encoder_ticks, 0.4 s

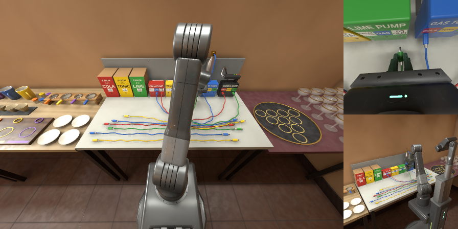R joints 15 39 81 13 36 -26, 638 -190 65, 43 2 -90, 4 -100 -1, 14. Torso joints 397. Base. Head 0 46. Camera -87 -1 600, 70 0 -72, 0 -100 0
2219,2494,2964,2199,2460,1747,14,397,0,0,2048,2046,2569

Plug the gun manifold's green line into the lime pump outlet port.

2209,2523,2940,2170,2448,1796,1,397,0,0,2048,2047,2569
